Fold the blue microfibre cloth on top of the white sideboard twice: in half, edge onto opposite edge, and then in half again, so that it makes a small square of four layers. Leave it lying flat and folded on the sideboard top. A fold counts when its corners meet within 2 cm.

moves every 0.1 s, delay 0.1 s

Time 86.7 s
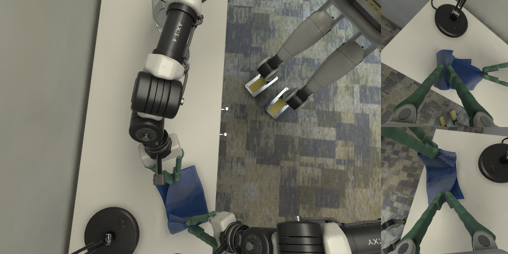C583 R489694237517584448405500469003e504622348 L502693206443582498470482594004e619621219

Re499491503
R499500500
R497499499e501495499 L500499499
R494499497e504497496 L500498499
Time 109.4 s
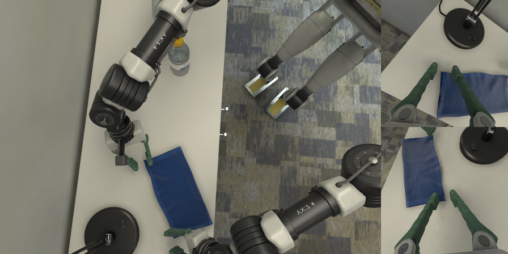C583 R464705249518584448406500467030e502630348 L488706191445583492470488595039e597632238

R500486522 L514492510498497499500
R502487526 L514495511499497499500
R505490527501499500500e481483535 L513499511499497499500
R507494528501498500500e484485534 L512502509499497499500
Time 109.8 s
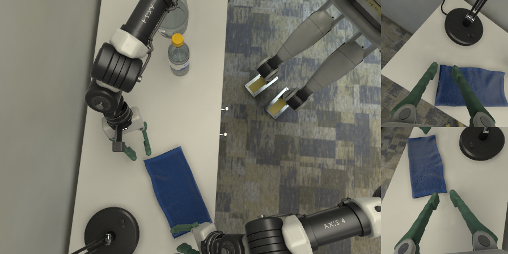C583 R464700257518584448406499467030e495624360 L493703195446583488466491594039e605626230

R508495527501498500500e489488532 L511503508
R508496524502498500500 L509504508499499500500
R508499522502498499500 L509507508499498499500
R505496516 L505502505
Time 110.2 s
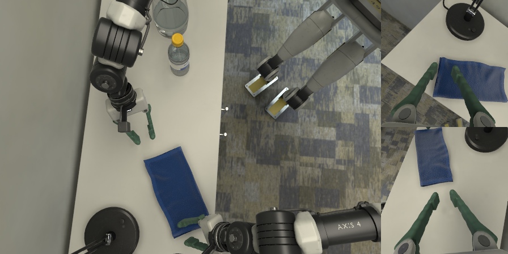C583 R467698269518585450407499464030e490618374 L498704198447583484462493592039e611623225

R504499513501499500500 L504503503
hold
R501500501
L500501500500499500500
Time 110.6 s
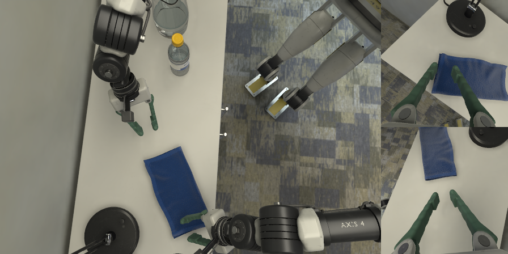C583 R469697274519585451407499463030e488617379 L500705200447583483461494592039e613623224

R500500500
L500500501500500500500
hold
hold
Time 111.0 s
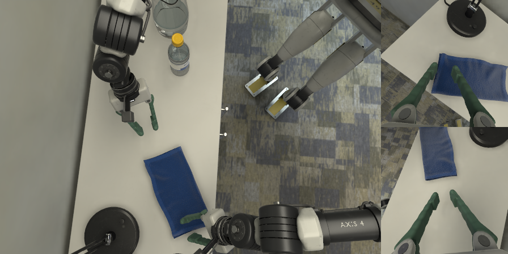C583 R469697274519585451407500463030e488617379 L500705200447583483461494592039e613623224

L500507499
L500513499501500500500
L500515500
L500512499
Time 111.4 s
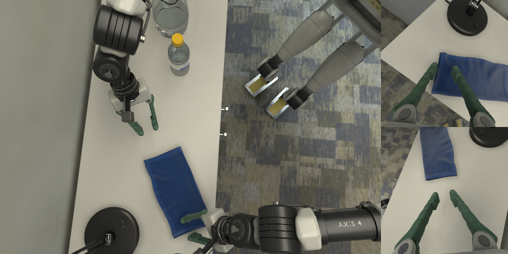C583 R469697274519585451407500463030e488617379 L500709200448584484461493592039e612626224

L500509500
L500506500501500501495
L499503501
L500501502501500500490
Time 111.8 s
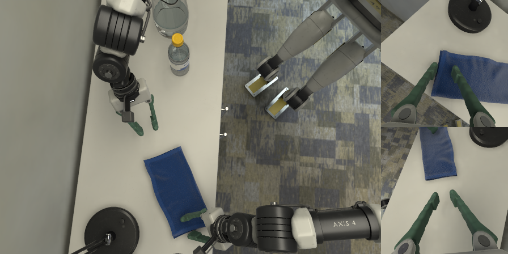C583 R469697274519585451407500463030e488617379 L500712200447583484461492592039e613628223

L499500503501500500500
L499500503501500501492
L498501503502500501500
L499501503502500501495
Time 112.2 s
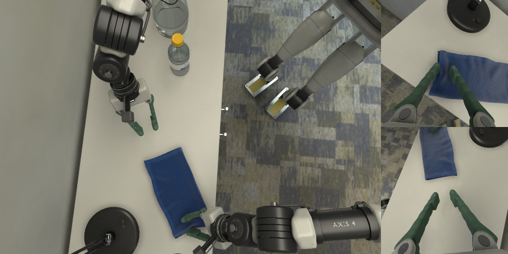C583 R469697274519585451407500463030e488617379 L499712201446583486461490591022e613628223

L499501503502500501500
L499501503502500501495
L499500502503500501500
L499500502503500501497
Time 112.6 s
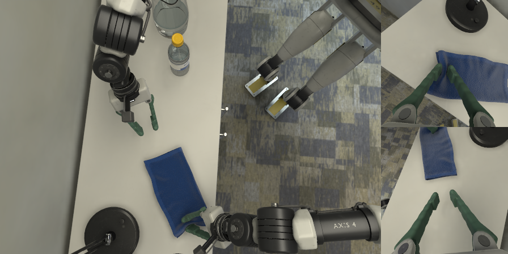C583 R469697274519585451407500463030e488617379 L499713203445583488461487591013e613629222

L499501501502500501500
hold
hold
L500500501500500500497
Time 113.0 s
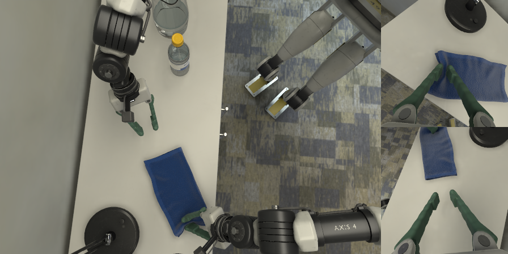C583 R469697274519585451407500463030e488617379 L499713203444582490461484591010e614630222

hold
L500499500
hold
hold
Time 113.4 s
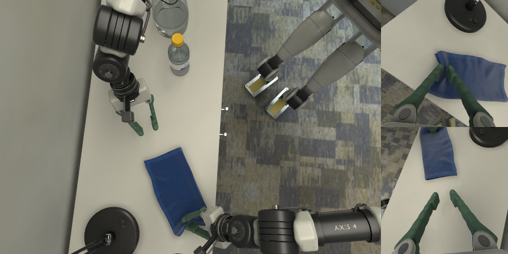C583 R469697274519585451407500463030e488617379 L499713203444582490461484591008e614630222

hold
hold
hold
L500499500
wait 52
L500497500
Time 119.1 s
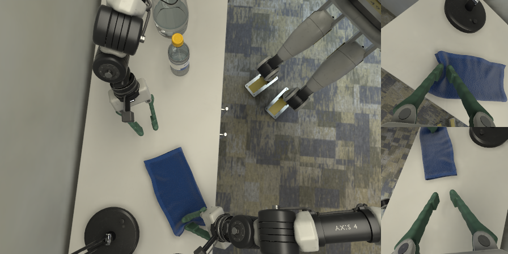C583 R469697274519585451407500463030e488617379 L499712203444582490461484591008e614629222

L500492500
L499487502501500500500
L498484503
L498482504e499487503
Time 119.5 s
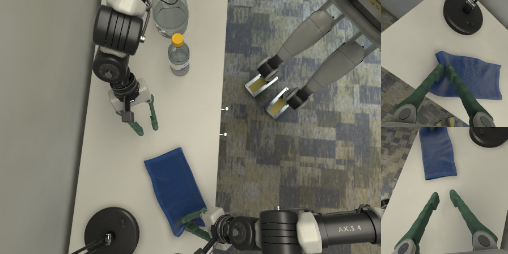C583 R469697274519585451407500463030e488617379 L498707204444582491461483591008e614627222

L498483505e499487503
L498487505e499491503
L498491504
L499495502
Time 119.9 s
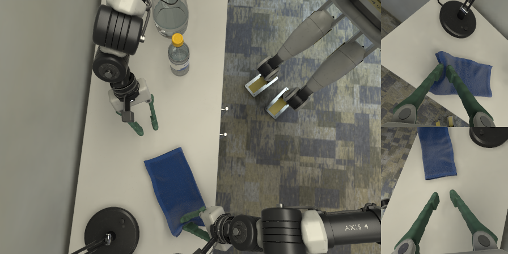C583 R469697274519585451407500463030e488617379 L497701206444582491461483591008e614623223

hold
hold
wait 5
Le501510498
Le502516495
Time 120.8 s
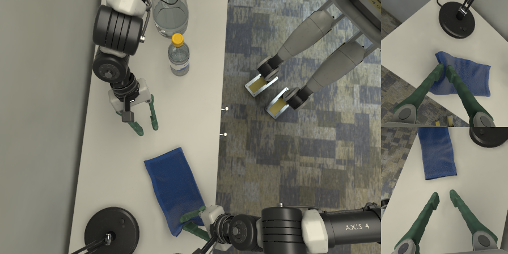C583 R469697274519585451407500463030e488617379 L497701206444582491461483591008e614624223

Le502517497
Le501517498
Le499513500
Le498516500
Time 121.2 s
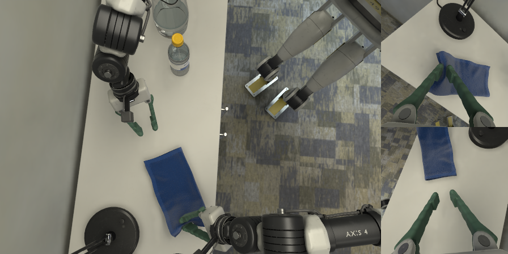C583 R469697274519585452407500463030e488617379 L498701206444583491461483591008e614631222

Le499515500
Le500517500
Le500515500
Le498515502
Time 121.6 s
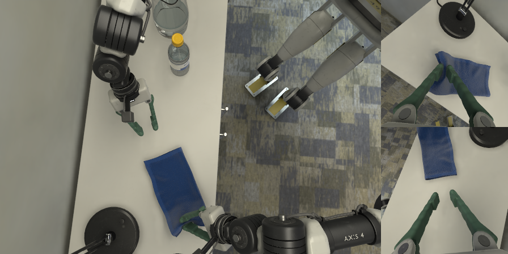C583 R469697274519585451407500463030e488617379 L497701206444582491461483591008e613636222

Le497519503
L500501500500500500500e499517502
L500500499e499515502
Le498515503
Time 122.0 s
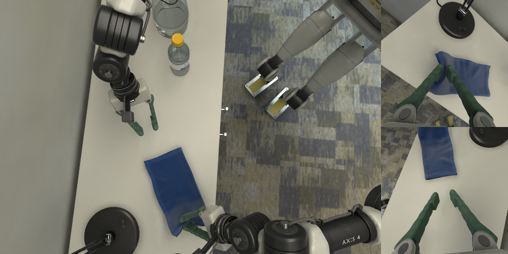C583 R469697274519585452407500463030e488617379 L497701206444582491461483591008e612644223

Le497514504
Le496514505
Le496513505
Le496513505
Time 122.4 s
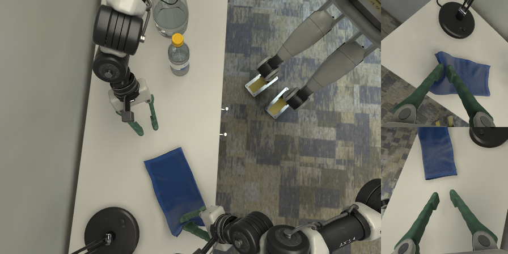C583 R469697274519585451407500463030e488617379 L497701206444582492461483591008e611650225

Le496513506
Le497513506
Le496512506
Le495512507
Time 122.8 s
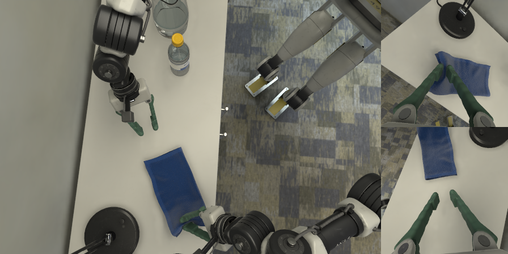C583 R469697274519585451407500463030e488617379 L497701206444582492461483591008e609656227

R500500500 Le495512508
Le495512508
Le495512508
Le495512509
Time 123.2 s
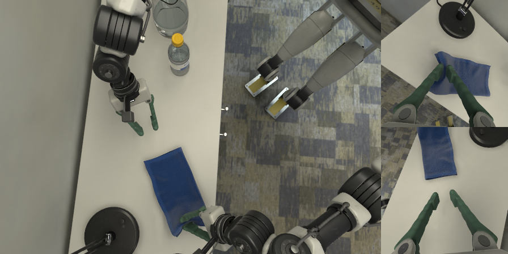C583 R469697274519585451407500463030e488617379 L497701206444582492461483591008e607661231

Le494511510
Le495511510
Le495511510
Le495511510
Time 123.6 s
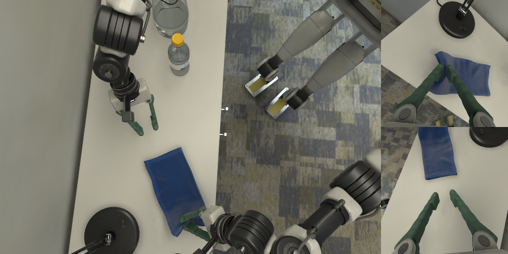C583 R469697274519585451407500463030e488617379 L497701206444582492462483591008e605665235

Le494511511
Le494511512
Le494511512
Le495511512
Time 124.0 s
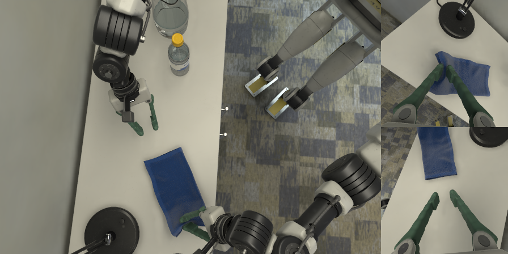C583 R469697274519585451407500463030e488617379 L497701206444582492462483591008e603670240

L500500500e495511513
Le495510513
R500500501 L499497503498499499500
R499499503 L497491506497499499500
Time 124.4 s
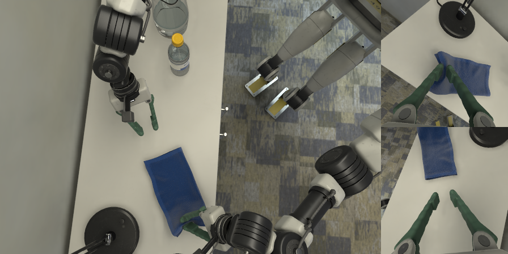C583 R469697274519585452407500463030e488617380 L497700206444582491461484591008e600674245

R498498506 L495487512494500498500
R498498508 L493484517492500496500
R497498510 L490484523489500495500
R496498511 L489487526487500494500
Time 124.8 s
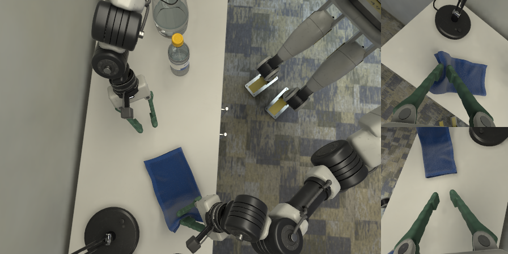C583 R469696277519585451407500463030e487617382 L495695212447583483461494592008e598672248

R497499511 L488492529486500494500
R497498511 L488494528485500494500
R497498511 L488499528484500493500
R497498510 L487503528484500493500
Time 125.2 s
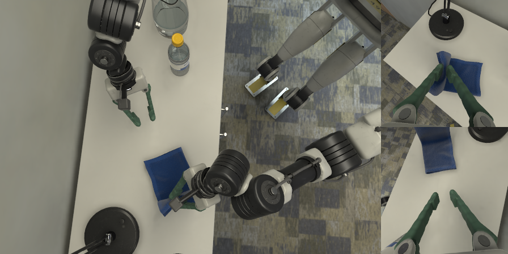C583 R467696281519585451407500463030e486616386 L490692224455582464461518590008e593671254

R497499508 L487507528484500493500
R498499506 L488509528484500493500
L490512525485500493500
R500499501 L490514523486501494500
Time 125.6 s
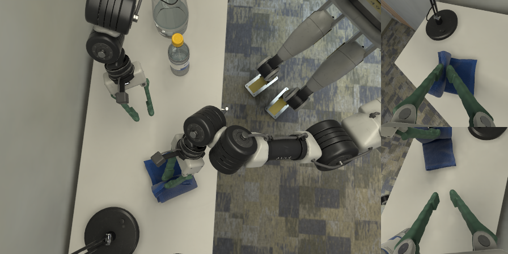C583 R466695285519585451407500463030e486616389 L484695236464575445464544583008e588666260

L492515518489501495500
R500500499 L494515514492500497500
L496512510495500498500
L497509507497500498500e497501508
